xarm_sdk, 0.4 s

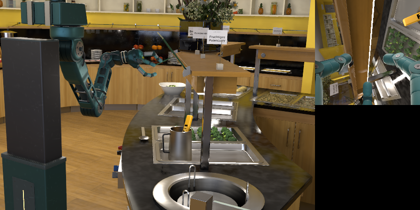R 601 -105 1338, 73 -59 -36, 13 63 -77, 65, tips 0 -41 152, 35 20 152, -36 21 153. Camera -1107 -1103 1568, 85 49 -21, 50 -86 3
arm.set_servo_cartesian([601.0, -104.7, 1338.1, -115.0, 32.1, -142.7])
arm.set_gripper_position(377)
arm.move_thumb(0.0, -41.4, 152.4)
arm.move_index(35.2, 20.3, 152.2)
arm.move_middle(-35.7, 20.6, 152.6)

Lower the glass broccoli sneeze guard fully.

arm.set_servo_cartesian([598.3, -64.1, 1411.2, -109.1, 16.8, -144.7])
arm.set_gripper_position(378)
arm.move_thumb(0.0, -41.1, 152.3)
arm.move_index(35.8, 20.4, 152.1)
arm.move_middle(-35.5, 20.3, 151.8)
